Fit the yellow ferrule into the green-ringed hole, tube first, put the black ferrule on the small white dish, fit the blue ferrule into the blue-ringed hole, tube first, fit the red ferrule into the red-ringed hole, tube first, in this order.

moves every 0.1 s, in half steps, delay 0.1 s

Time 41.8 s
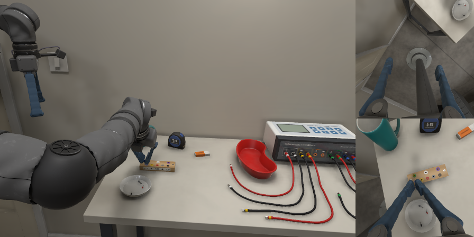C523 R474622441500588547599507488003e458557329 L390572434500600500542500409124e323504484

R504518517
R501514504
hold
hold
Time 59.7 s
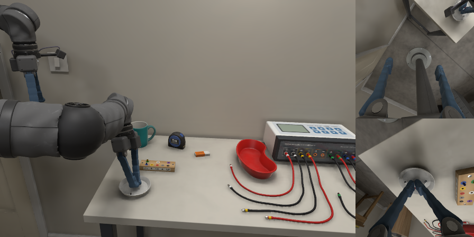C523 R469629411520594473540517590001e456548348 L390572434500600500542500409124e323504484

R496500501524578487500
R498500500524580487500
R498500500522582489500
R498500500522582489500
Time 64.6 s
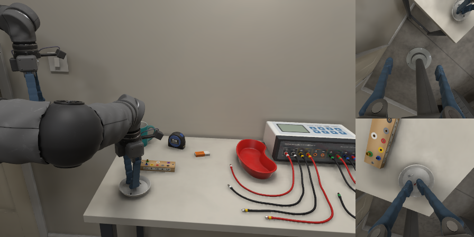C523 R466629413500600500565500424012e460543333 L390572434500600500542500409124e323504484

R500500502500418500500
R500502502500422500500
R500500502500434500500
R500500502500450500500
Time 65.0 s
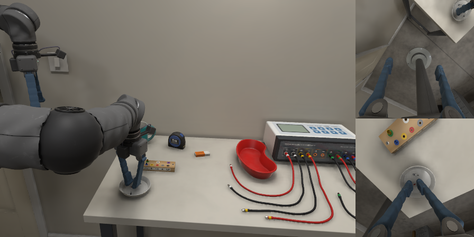C523 R466629413500600500593500462012e460545332 L390572434500600500542500409124e323504484

R500500500500470500500
hold
hold
hold
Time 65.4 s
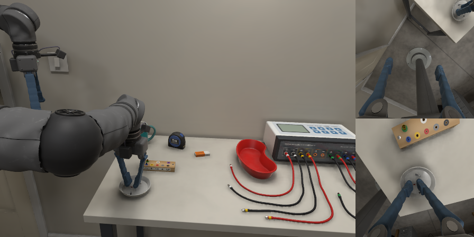C523 R466629413500600500597500475012e460546332 L390572434500600500542500409124e323504484

R494502501502500502500
R490504503501500504500
R490506503
R494506503
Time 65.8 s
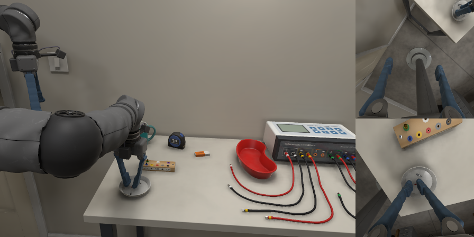C523 R465630414498600500597502475012e459546332 L390572434500600500542500409124e323504484

R498506502
R498506500
R500504500
hold
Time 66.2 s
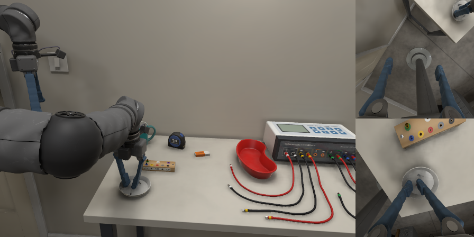C523 R464630414498600500597502475012e459546332 L390572434500600500542500409124e323504484

R502502498
hold
R504502499
hold
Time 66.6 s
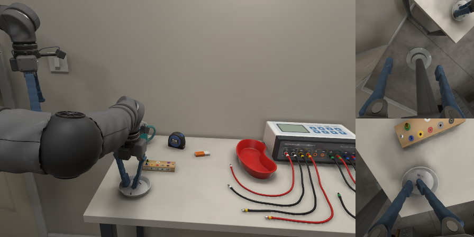C523 R465630414498600500597502475012e459546332 L390572434500600500542500409124e323504484

R504504499
hold
R504504499
hold
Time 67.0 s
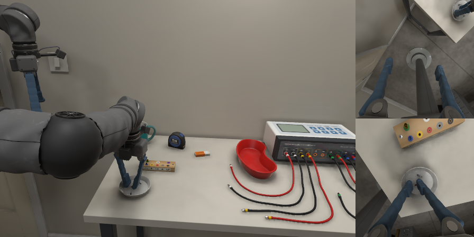C523 R465630414498600500597502475012e459547332 L390572434500600500542500409124e323504484

R504504499
hold
R502502498
hold
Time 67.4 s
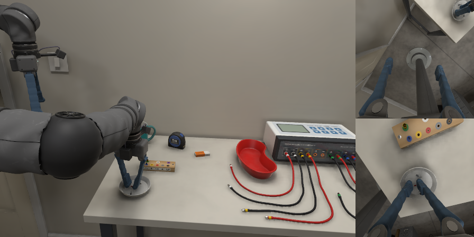C523 R465631414498600500597502475012e459547332 L390572434500600500542500409124e323504484

hold
hold
hold
hold
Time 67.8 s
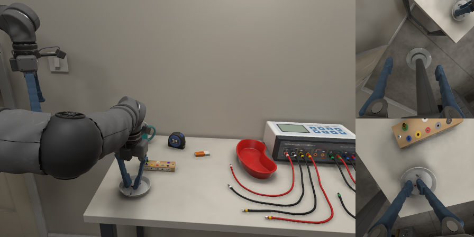C523 R466631413498600500597502475012e459547332 L390572434500600500542500409124e323504484

R502502500
hold
R502502500
hold
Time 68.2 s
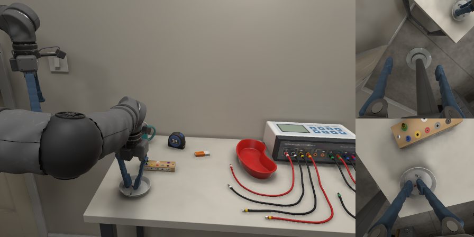C523 R466631413498600500597502475012e459547332 L390572434500600500542500409124e323504484

hold
R500502500
hold
hold
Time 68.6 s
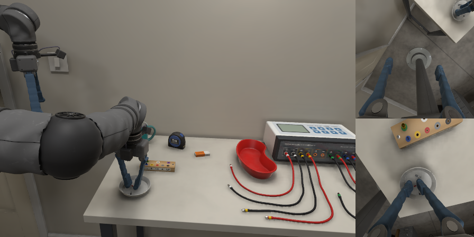C523 R466631413498600500597502475012e459547332 L390572434500600500542500409124e323504484

hold
R502502498
hold
R502504498
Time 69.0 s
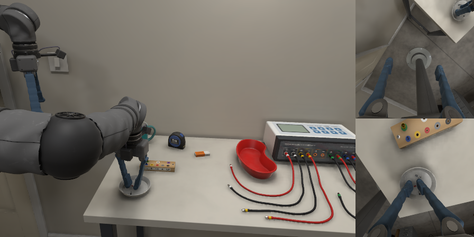C523 R466631413498600500597502475012e459547332 L390572434500600500542500409124e323504484

hold
hold
hold
hold
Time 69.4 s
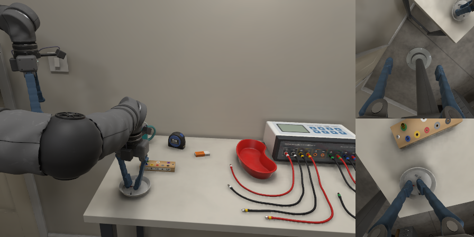C523 R466631413498600500597502475012e459547332 L390572434500600500542500409124e323504484

R500502500
R500500500
R500498500e502492500
hold
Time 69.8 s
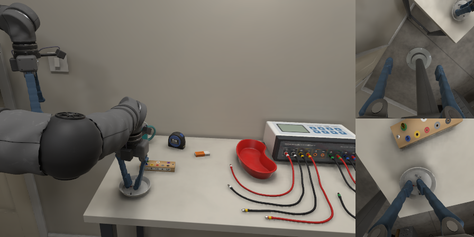C523 R466631413498600500597502475012e459547332 L390572434500600500542500409124e323504484

R500494500
R500492500
R500490500500500498500
R500490500500500496500
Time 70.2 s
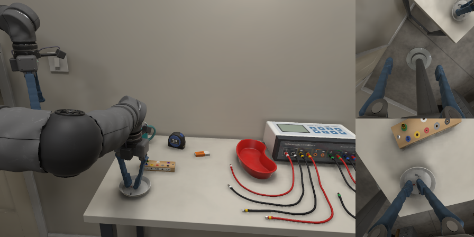C523 R466630413498600500597502475012e460545332 L390572434500600500542500409124e323504484

hold
hold
hold
R496502503
R491502505500500502500
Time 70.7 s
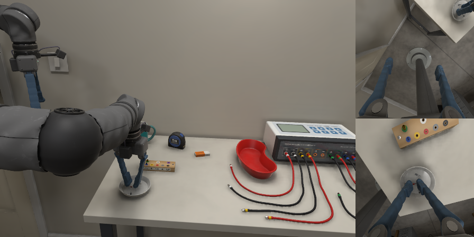C523 R466629413500600501597500475012e460545332 L390572434500600500542500409124e323504484

R487504504500500504500
R490506503
R494506501
R498506502
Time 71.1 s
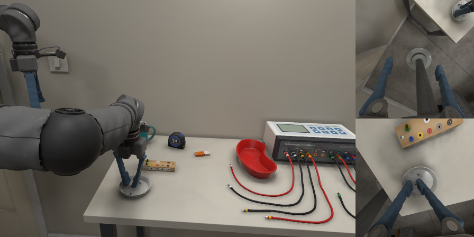C523 R464630414498600500597502475012e460545333 L390572434500600500542500409124e323504484

R500506500
R500506500
hold
hold
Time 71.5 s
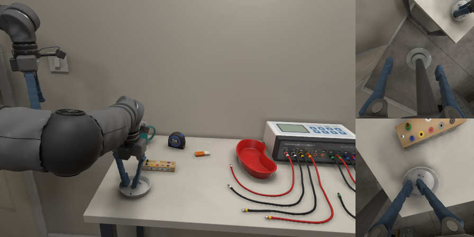C523 R464630414498600500597502475012e459546333 L390572434500600500542500409124e323504484

R502502498
hold
R504502499
R504502499
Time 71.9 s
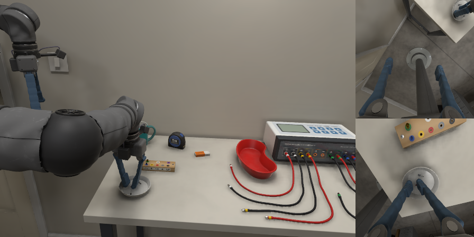C523 R464630414498600500597502475012e459546333 L390572434500600500542500409124e323504484

R504502499
R504502499
hold
R504502499
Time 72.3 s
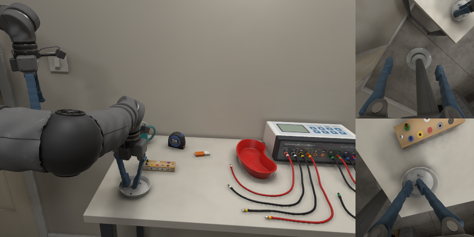C523 R465630414498600500597502475012e459546333 L390572434500600500542500409124e323504484

hold
hold
R502502500
hold
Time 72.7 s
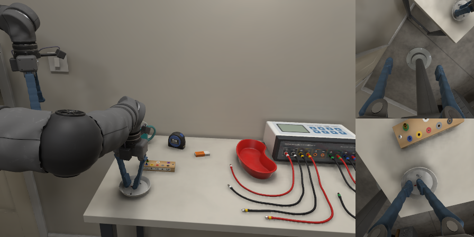C523 R465630414498600500597502475012e459546333 L390572434500600500542500409124e323504484

hold
hold
hold
hold
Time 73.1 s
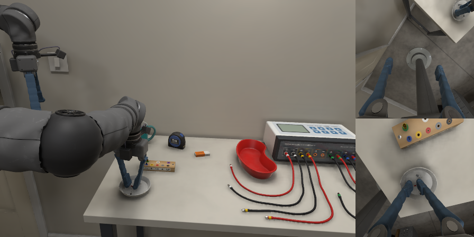C523 R465631414498600500597502475012e459546333 L390572434500600500542500409124e323504484

hold
R502502498
hold
hold
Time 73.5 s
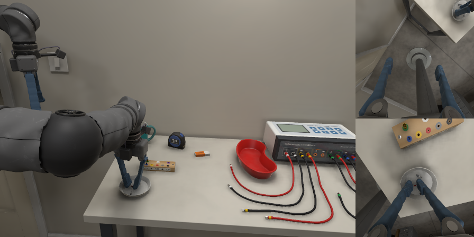C523 R465631414498600500597502475012e459546332 L390572434500600500542500409124e323504484

hold
hold
hold
hold
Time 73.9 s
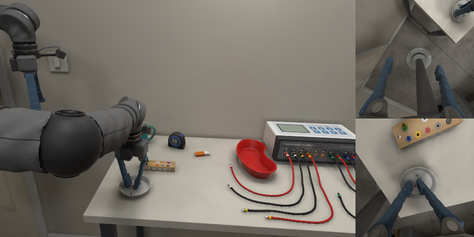C523 R466631414498600500597502475012e459546332 L390572434500600500542500409124e323504484

hold
R502502500
hold
hold
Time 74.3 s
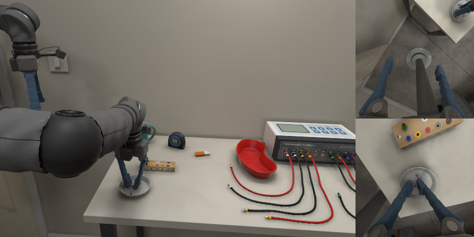C523 R466631413498600500597502475012e459546332 L390572434500600500542500409124e323504484

R500502500
hold
hold
hold
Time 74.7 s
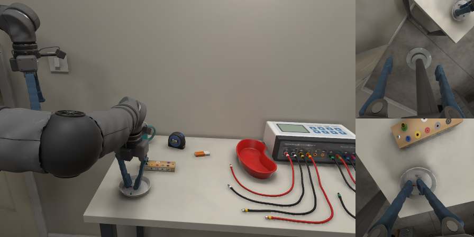C523 R466631413498600500597502475012e459546332 L390572434500600500542500409124e323504484

hold
R500500500
R500498500
R500496500
R500494500
R500492502
R502490502498500498500
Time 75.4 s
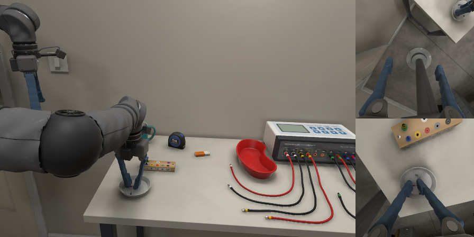C523 R466630413498600500597502475012e460546332 L390572434500600500542500409124e323504484

R502490500499500496500
R500494500
hold
hold
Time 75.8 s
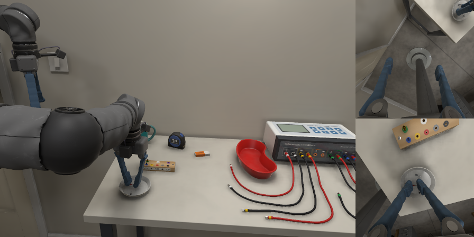C523 R466629414500600500597500475012e460545333 L390572434500600500542500409124e323504484

R496502503500494500500
R493504507500488498500
R491506509500484498500
R491506507500486500500
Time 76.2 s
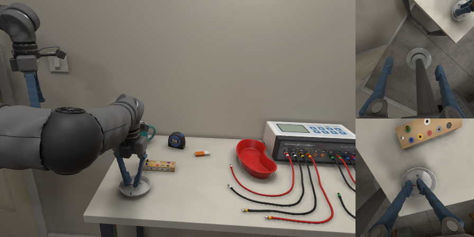C523 R465629414501600500598499481012e459545333 L390572434500600500542500409124e323504484

R496506503500492500500
R498506502
R500506502
R500506500
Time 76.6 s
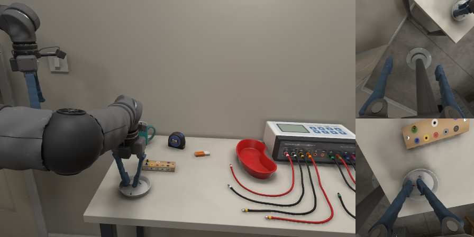C523 R464630415501600500599499484012e459546334 L390572434500600500542500409124e323504484

hold
hold
R502500500
R504500500
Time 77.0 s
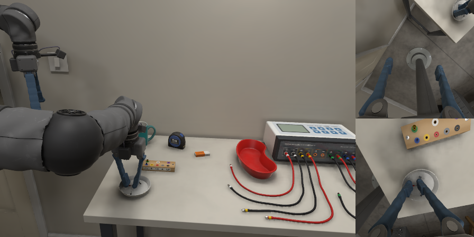C523 R464631415501600500599499484013e459546334 L390572434500600500542500409124e323504484

hold
R504500500
hold
R502500498
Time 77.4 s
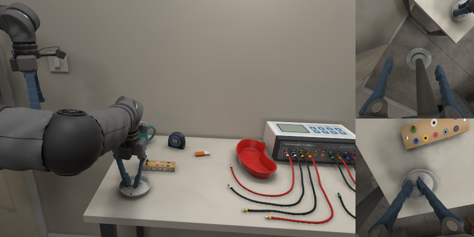C523 R465631415501600500599499484013e459546334 L390572434500600500542500409124e323504484

R502500498
hold
R502500500
R502500500
R502500500
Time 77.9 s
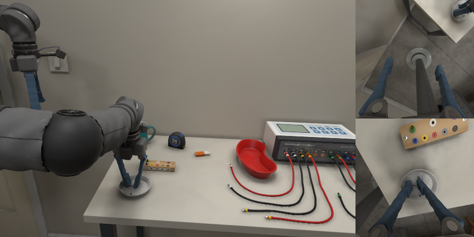C523 R466631415501600500599499484013e459546334 L390572434500600500542500409124e323504484

R502500500
R502500500
R502500500
hold
hold
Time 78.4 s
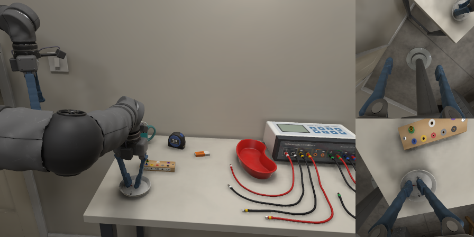C523 R466631415501600500599499484013e459546334 L390572434500600500542500409124e323504484

hold
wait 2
R500500496
R501498494500504500500
R501498494500514500500
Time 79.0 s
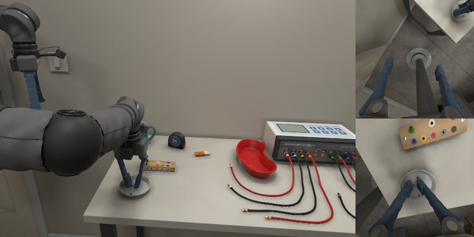C523 R466631415501600500599499484013e459546333 L390572434500600500542500409124e323504484

R500498496500528500500
R500498498500540500500
R500498498500546500500
R502500500500548500500
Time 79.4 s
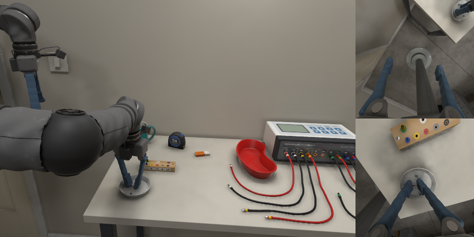C523 R466630414501600500594499467013e459545333 L390572434500600500542500409124e323504484

R502500498500550500500
R502500498500548500500
R500500498502544500500
R500502500502534500500
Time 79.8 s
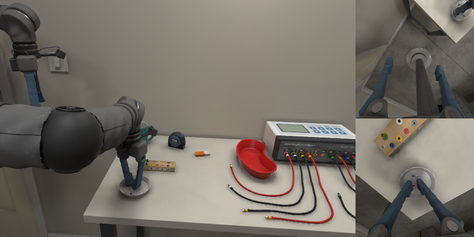C523 R466630414501600500580499440013e460544333 L390572434500600500542500409124e323504484

R500504500500522502500
hold
R500502500500504500503
hold
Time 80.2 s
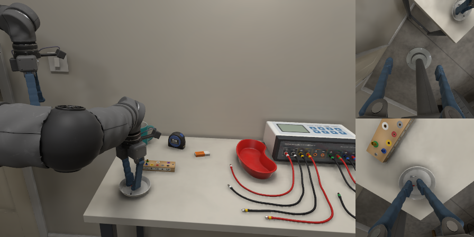C523 R466631414500600500572500430013e460544333 L390572434500600500542500409124e323504484

hold
hold
hold
hold
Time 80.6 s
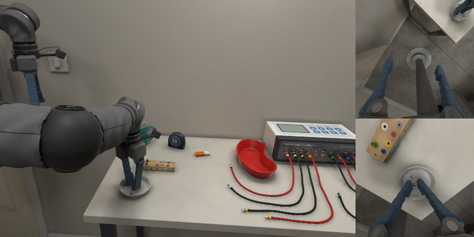C523 R466631414500600500571500430015e460544333 L390572434500600500542500409124e323504484

hold
R500498500
R500494500
R500490502
R498490502500498500500
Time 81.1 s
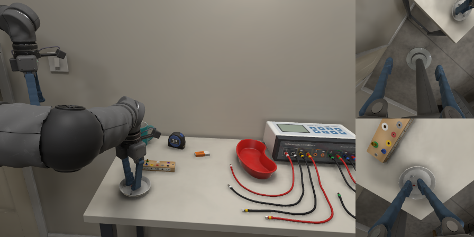C523 R466630414500600500572500430016e460544333 L390572434500600500542500409124e323504484

R498494502
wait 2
R500500502500500500496
hold
R500500500
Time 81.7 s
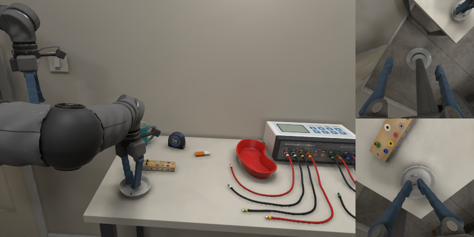C523 R466629414500600500572500431016e460543333 L390572434500600500542500409124e323504484

hold
hold
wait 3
R496502503
R491504507
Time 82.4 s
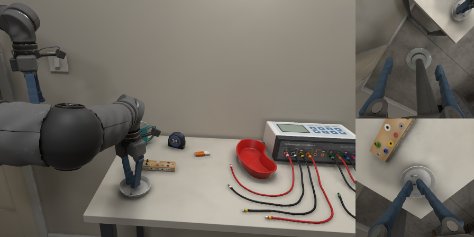C523 R466629414500600500572500431012e460543333 L390572434500600500542500409124e323504484

R491506507
R496506503
R498506502
R500506500
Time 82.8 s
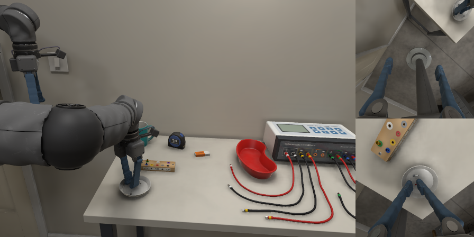C523 R465630415500600500572500431012e460544334 L390572434500600500542500409124e323504484

hold
hold
R502504498
hold
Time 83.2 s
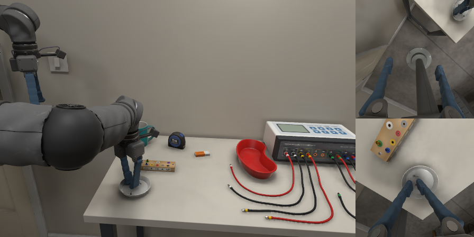C523 R465631415500600500572500431011e460544334 L390572434500600500542500409124e323504484

R504502497
hold
hold
R502504496
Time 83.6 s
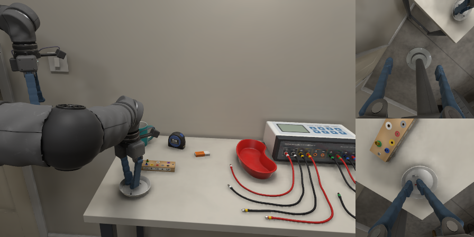C523 R465631415500600500572500431011e460544334 L390572434500600500542500409124e323504484

hold
R502504496
R504504497498500500500
hold
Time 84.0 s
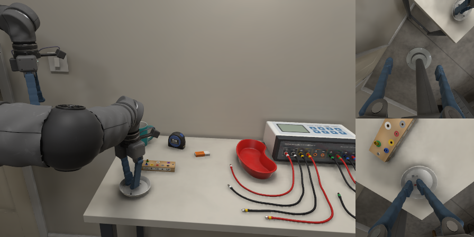C523 R466631414500600500572500431011e460544334 L390572434500600500542500409124e323504484

hold
R502502498
hold
R502502496
